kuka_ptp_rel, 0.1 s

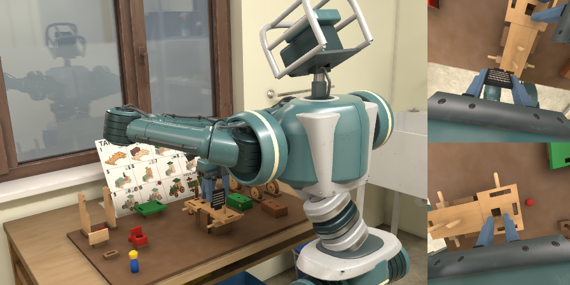R joints 89 6 -100 87 92 -66 -10, 425 99 101, 0 24 -97, 100 1 0, 21. L joints 106 47 -107 139 94 -79 90, 288 150 159, 0 1 -100, 0 -100 -1, 49. Torso joints 351. Base. Camera -710 852 640, 79 -55 -25, -58 -81 -4

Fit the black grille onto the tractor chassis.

R: PTP_REL {A1 -0.01, A2 0.06, A3 0.01, A4 0.03, A5 0.00, A6 0.02, A7 -0.03}
L: PTP_REL {A1 -1.04, A2 -2.74, A3 -0.01, A4 -0.28, A5 -1.06, A6 0.53, A7 2.62}
L: GRIP(38.3)
